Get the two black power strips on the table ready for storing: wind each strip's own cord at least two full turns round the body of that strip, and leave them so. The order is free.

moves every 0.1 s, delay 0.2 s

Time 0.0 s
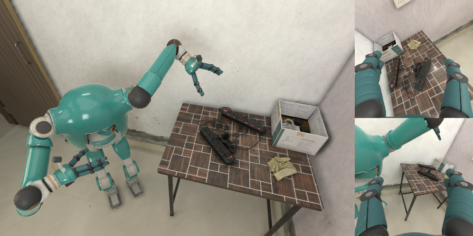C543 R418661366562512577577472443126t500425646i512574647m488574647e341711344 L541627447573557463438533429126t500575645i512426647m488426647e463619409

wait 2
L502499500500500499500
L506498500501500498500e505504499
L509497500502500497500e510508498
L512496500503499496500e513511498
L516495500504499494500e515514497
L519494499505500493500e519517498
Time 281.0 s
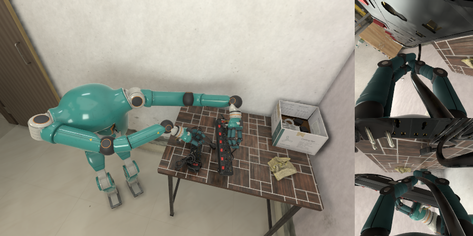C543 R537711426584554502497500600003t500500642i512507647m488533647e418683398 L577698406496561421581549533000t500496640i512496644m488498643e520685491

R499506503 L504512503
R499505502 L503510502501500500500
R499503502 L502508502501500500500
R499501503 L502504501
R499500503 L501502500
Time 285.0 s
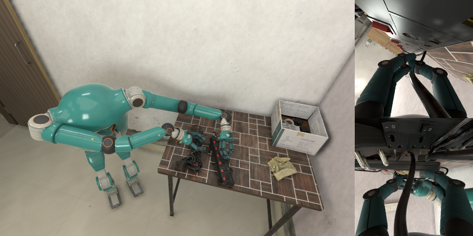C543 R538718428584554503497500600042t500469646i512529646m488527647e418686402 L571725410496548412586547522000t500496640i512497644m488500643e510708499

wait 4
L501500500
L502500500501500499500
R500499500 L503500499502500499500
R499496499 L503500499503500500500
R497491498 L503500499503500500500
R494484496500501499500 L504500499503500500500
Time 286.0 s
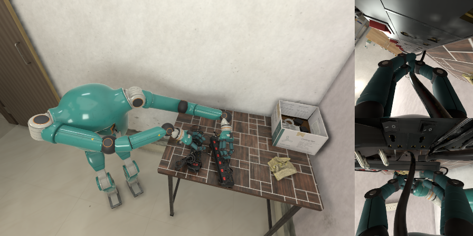C543 R538718428584554503497500600040t500471645i512528646m488527647e418686401 L572725410496549413586546522000t500496640i512497644m488500643e511707498

R492478494 L505500499504499500500
R491474492500501498500 L505501499504499500500
R490471493500501498500 L504500499503500500500
R489469492500501498500 L504500500503500500500
R489469492 L504500500503500500500
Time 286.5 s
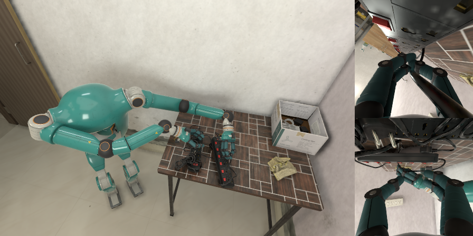C543 R535708425585552502498500600040t500471645i512528646m488527647e417685394 L574726410497554416586545525000t500496640i512497644m488500643e513704496

R491473493500501499500 L504500499503500500500
R492477494500501499500 L503500499
R494482495500501499500 L502500500502500500500
R496488497
R498495499
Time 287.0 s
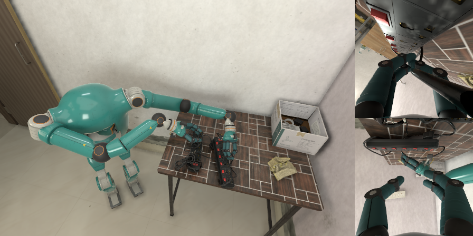C543 R529692421587550500500500600040t500471645i512528646m488527647e415681385 L576726409496558419586543527000t500496640i512497644m488500642e515701494

hold
hold
R499499498 Li500515492m500511494
R497497496500501499500 Lt500502500i500500499m500496501
R495495494500501498500 Lt500528508i500478505m500474506
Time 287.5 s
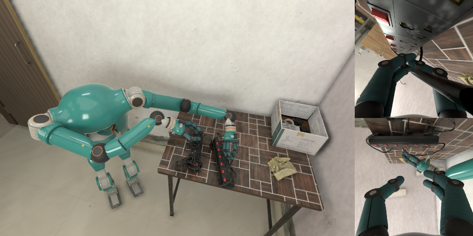C543 R528689421587549500500500600040t500471645i512528646m488527647e415680384 L576726409496559420586543527000t500496640i512497644m488501642e515701494

R493493492500501498500 Lt500551507i500452503m500448504
R492491489500502498500 Lt500558505i500454503m500450504
R490489488500502498500 Lt500551497i500466499m500467500
R489489487500502497500 L501500500t500539493i500484498m500483498
R489489487500503497500 Lt500528492
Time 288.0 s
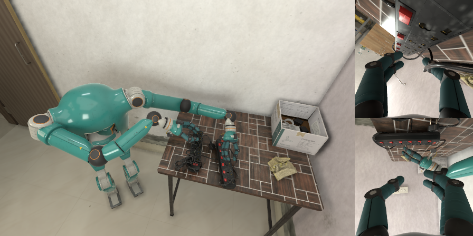C543 R525686417588547498502500600040t500471645i512528646m488527647e413680380 L576726409496559420586543527058t500535647i512460649m488461649e515701494

R490489487500503497500 Lt500518494
R490489488500502497500 L500500500502500499500t500510496
R491490488500502498500e494497488 L499500500503501499500t500504499
R493492490500502498500 L499500500503503499500t500500501
R495495494 L499499500504504499500t500497503
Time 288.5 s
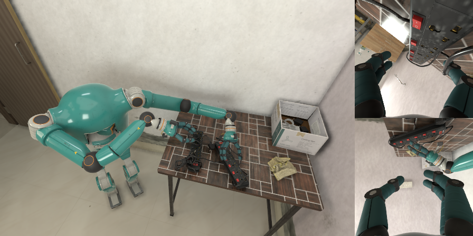C543 R519680410591542494507500600040t500471645i512528646m488527647e409681373 L576726409496560420586543528109t500571640i512445647m488445647e515700494

R497496496 L498499500505504499500t500494503
L497499499505504499500t500492503
L496499500505505499500t500492503
R500500500 L497498500506506499500t500492503
L497498500506506499500t500493502
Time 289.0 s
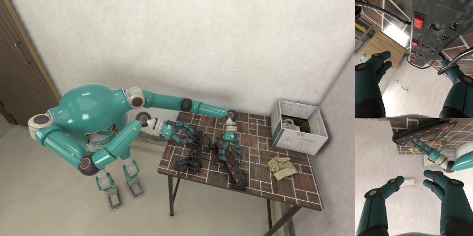C543 R516677407591540492509499600040t500471645i512528646m488527647e407680369 L575725409493565424589539525105t500567643i512445647m488445647e517697492

L496498500507506498500t500494501
L496498500507507498500
L496498500507507499500t500497500
L496499500507506499500
L496498500506506498500
